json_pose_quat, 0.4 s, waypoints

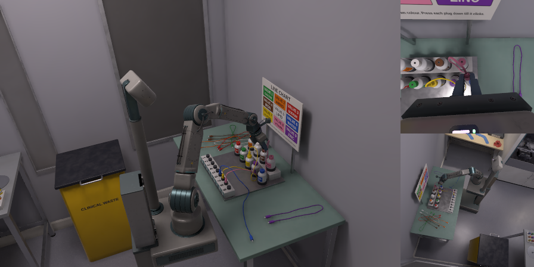R 586 314 234, 40 -2 -92, 14 -99 9, 12. Base. Camera -50 -1080 1295, 16 83 -53, 97 -24 -9
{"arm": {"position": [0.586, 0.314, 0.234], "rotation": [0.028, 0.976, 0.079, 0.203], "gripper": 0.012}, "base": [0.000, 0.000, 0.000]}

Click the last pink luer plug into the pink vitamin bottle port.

{"arm": {"position": [0.623, 0.336, 0.230], "rotation": [0.002, 0.935, 0.056, 0.350], "gripper": 0.000}}
